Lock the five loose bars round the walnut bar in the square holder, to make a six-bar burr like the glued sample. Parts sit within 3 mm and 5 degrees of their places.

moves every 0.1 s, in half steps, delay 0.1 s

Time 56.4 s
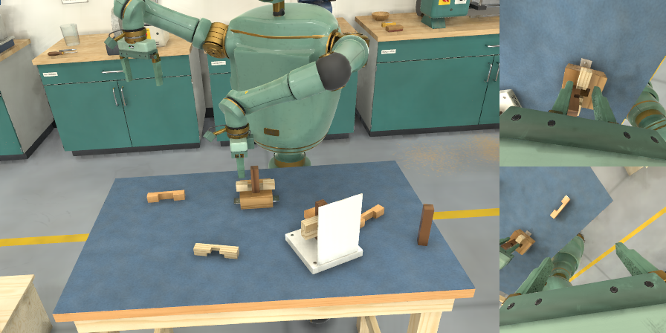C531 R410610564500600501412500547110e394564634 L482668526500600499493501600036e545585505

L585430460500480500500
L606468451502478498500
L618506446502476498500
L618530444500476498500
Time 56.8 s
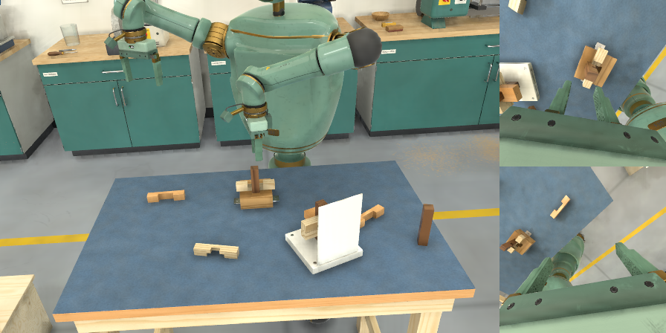C531 R410610564500600501412500547110e394564634 L498653518500600500479500598040e565574503

L616544446500476498500
L616550446500474498500
L616552446500474498500
L616552448500476498500
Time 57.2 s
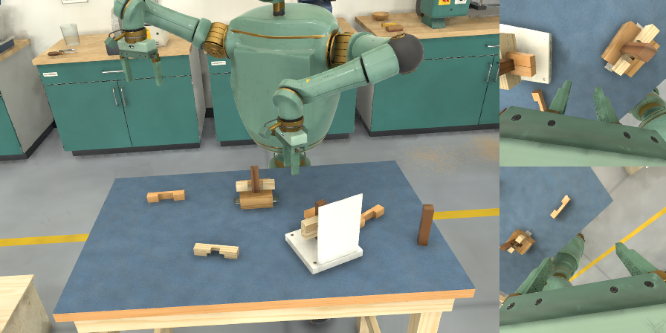C531 R410610564500600501412500547110e394564634 L521660507500600500462500593040e589580504

L616554448500478498500e604554535
L614556448500478500500e593554541
L612560450498480498500e583548544
L603562453498484498500e562538538
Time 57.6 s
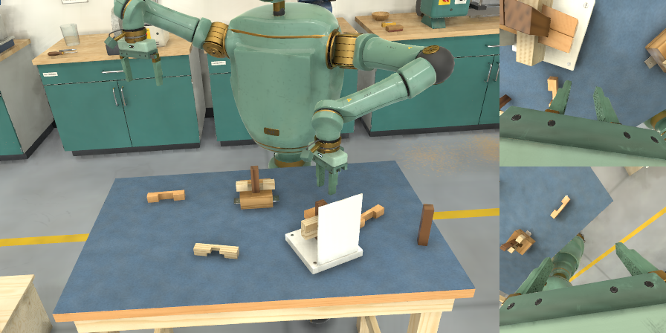C531 R410610564500600500412500547110e394564634 L544671496499600500448499585040e610590510

L579560465500490498500e538532527
L554554478e521530515
L527532488
L510512495
